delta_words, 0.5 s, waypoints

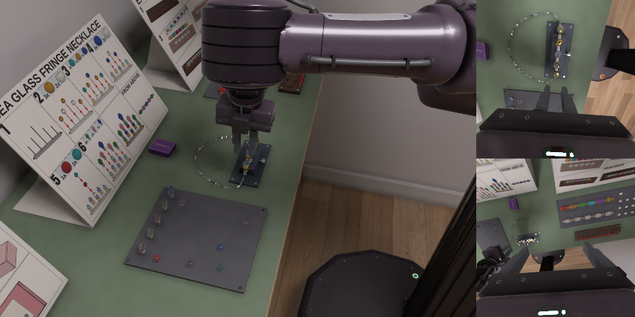R 10 363 981, 0 100 0, 35 0 94, 110. L 18 620 692, 0 100 1, 97 0 -26, 21. Camera 724, 0 68 73, 100 -1 0

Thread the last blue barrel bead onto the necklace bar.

R left 1 near 1 tipaway 0 L left 46 down 57 near 172 tipaway 0
